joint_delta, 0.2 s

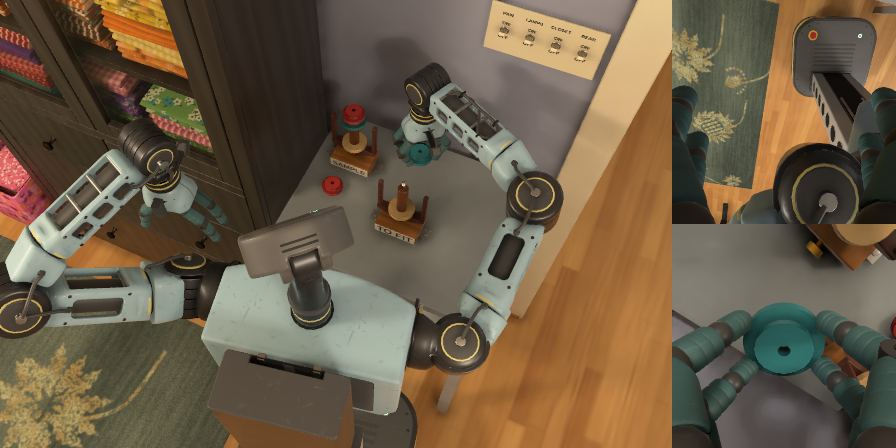R joints 104 23 -98 76 102 -91 -66, 539 -97 145, 1 0 -100, -47 88 -1, 41, tips 19 -29 130, 19 29 131, -19 28 131, -19 -27 130. L joints 51 134 7 134 -22 106 -55, 178 274 327, 0 0 -100, 0 -100 0, 112, tips 19 66 131, 19 -66 131, -19 -66 131, -19 66 131. Torso joints 605. Base. Camera -312 -171 1361, 46 15 -88, 24 -97 -4

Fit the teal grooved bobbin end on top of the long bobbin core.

R564528522586554455744485t499512497i500481494m500482495r500518495 L499501501498500501500500 T499 B500500500
